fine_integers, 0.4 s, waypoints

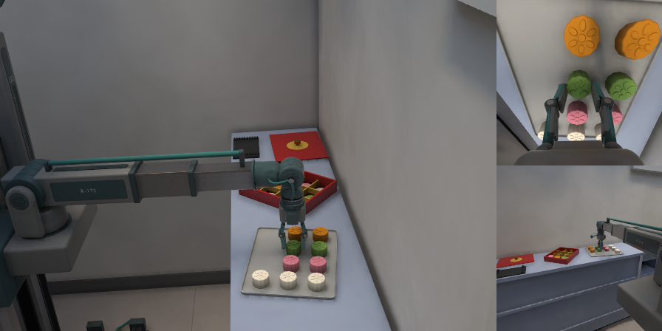R 785 -85 41, 0 0 -100, 99 -10 0, 43. Base. Camera 671 -1398 938, 0 90 -44, 100 -3 -6
78525,-8542,4061,-23305,-21017,-37,4254,0,0,0

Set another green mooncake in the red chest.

78540,-8042,6061,-23309,-21019,-43,4047,3,-64,-1
